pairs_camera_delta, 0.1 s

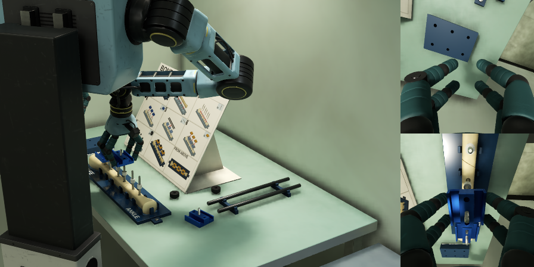R -223 63 1696, -7 88 47, -82 21 -53, 47, tips 18 -32 131, 19 31 131, -19 31 131, -19 -32 131. L -407 -70 1940, 1 93 37, -64 29 -71, 24, tips 19 20 131, 19 -20 131, -19 -19 131, -19 20 131. Base. Camera 795, 0 -93 -37

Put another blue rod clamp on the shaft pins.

R: position x=+0 y=+1 z=+1 rotation rx=-1.6 ry=+0.4 rz=-1.0 grip=-15 thumb thumb_x=+0 thumb_y=+9 thumb_z=-1 index index_x=+0 index_y=-15 index_z=-3 middle middle_x=+0 middle_y=-16 middle_z=-4 ring ring_x=+0 ring_y=+16 ring_z=-4 | L: position x=+0 y=+0 z=+0 rotation rx=+0.0 ry=+0.0 rz=+0.0 grip=+1 thumb thumb_x=+0 thumb_y=+0 thumb_z=+0 index index_x=+0 index_y=+0 index_z=+0 middle middle_x=+0 middle_y=+0 middle_z=+0 ring ring_x=+0 ring_y=+0 ring_z=+0
